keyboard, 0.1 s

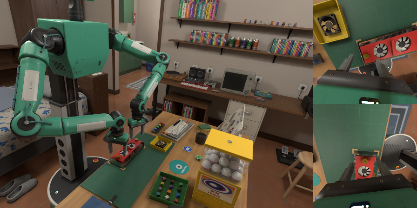R -157 679 809, 2 100 0, -98 2 21, 70. L -68 677 988, 3 100 -3, -80 0 -60, 70. Camera 773, 3 41 91, 100 -8 0

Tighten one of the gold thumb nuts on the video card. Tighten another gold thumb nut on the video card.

R> a5 r14 s6 k2 q8 l3 L> d3 r14 w7 k4 q3 l3
